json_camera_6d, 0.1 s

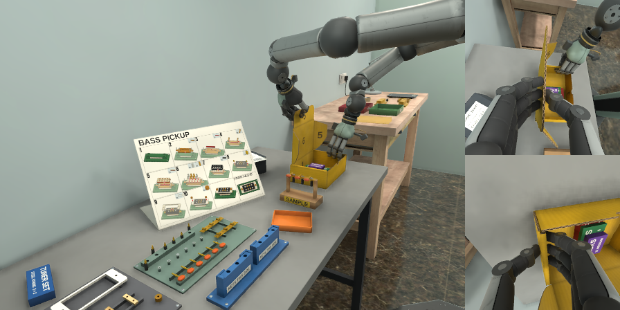R 449 0 1414, -26 92 31, -59 11 -80, 4, tips 0 -11 144, 23 10 146, 0 11 146, -23 13 146. L 261 -159 1281, 45 53 72, 81 10 -58, 0, tips 0 9 145, 23 -6 146, 0 -7 146, -23 -7 147. Base. Camera 516, -4 -95 -31
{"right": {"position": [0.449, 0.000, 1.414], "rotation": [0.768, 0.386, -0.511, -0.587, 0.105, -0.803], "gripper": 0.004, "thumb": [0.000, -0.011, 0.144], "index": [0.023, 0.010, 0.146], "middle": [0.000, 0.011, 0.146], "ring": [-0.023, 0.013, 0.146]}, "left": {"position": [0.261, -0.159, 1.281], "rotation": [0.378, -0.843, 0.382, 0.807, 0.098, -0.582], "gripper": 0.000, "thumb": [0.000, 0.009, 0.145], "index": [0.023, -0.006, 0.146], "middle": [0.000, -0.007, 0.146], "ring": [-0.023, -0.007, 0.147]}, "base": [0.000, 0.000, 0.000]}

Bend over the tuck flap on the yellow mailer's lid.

{"right": {"position": [0.449, 0.000, 1.413], "rotation": [0.768, 0.386, -0.511, -0.587, 0.105, -0.803], "gripper": 0.000, "thumb": [0.000, 0.007, 0.134], "index": [0.023, -0.001, 0.141], "middle": [0.000, 0.000, 0.142], "ring": [-0.023, 0.004, 0.142]}, "left": {"position": [0.261, -0.159, 1.281], "rotation": [0.382, -0.843, 0.379, 0.808, 0.105, -0.580], "gripper": 0.000, "thumb": [0.000, -0.011, 0.134], "index": [0.023, 0.001, 0.142], "middle": [0.000, 0.004, 0.142], "ring": [-0.023, 0.005, 0.142]}, "base": [0.000, 0.000, 0.000]}
